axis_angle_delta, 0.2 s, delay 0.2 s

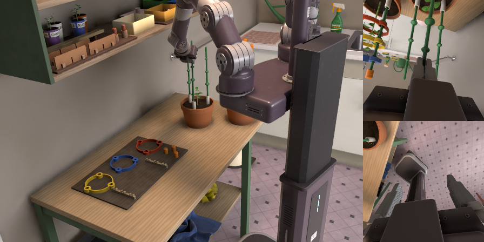R 131 -406 401, 0 0 -100, -58 -82 0, 94. L 530 -73 373, 33 -68 -66, 90 43 1, 6. Base. Camera -712 1148 977, 65 -59 -47, -69 -72 -6

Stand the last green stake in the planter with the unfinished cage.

right position: 0.0 0.0 0.0; rotation: 0.62 0.78 -0.07 0.1
left position: 0.3 -0.3 0.1; rotation: -0.97 -0.25 -0.01 1.2; gripper: 0.0
base: 0.0 0.0 0.0
